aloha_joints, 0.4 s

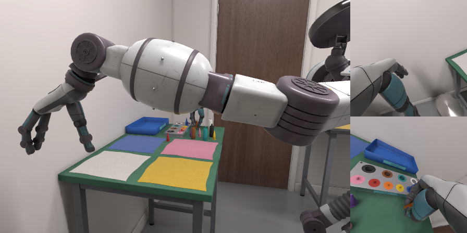R joints 84 62 -51 108 43 -83 64, 769 -398 41, 0 1 -100, 91 -42 0, 6, tips 22 43 153, 30 71 155, 6 69 154. L joints 118 51 -65 52 -113 70 -170, 954 610 216, 0 0 -100, -98 -20 0, 119, tips 21 13 152, 30 -130 154, 6 -130 154. Torso joints 372. Base. Camera 535 1078 413, 25 -95 -21, -97 -25 0
[2.053, 0.889, -1.126, 0.914, -1.966, 1.215, -2.961, 1.00, 0.021, 0.013, 0.152, 0.030, -0.130, 0.154, 0.006, -0.130, 0.154, 1.465, 1.082, -0.889, 1.894, 0.743, -1.440, 1.113, 0.05, 0.022, 0.043, 0.153, 0.030, 0.071, 0.155, 0.006, 0.069, 0.154, 0.372, 0.000, 0.000, 0.000]

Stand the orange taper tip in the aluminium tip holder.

[2.053, 0.889, -1.126, 0.914, -1.966, 1.215, -2.961, 1.00, 0.021, 0.013, 0.152, 0.030, -0.130, 0.154, 0.006, -0.130, 0.154, 1.513, 1.079, -0.859, 1.899, 0.790, -1.502, 1.074, 0.00, 0.022, 0.051, 0.151, 0.030, 0.067, 0.154, 0.006, 0.066, 0.153, 0.372, 0.000, 0.000, 0.000]
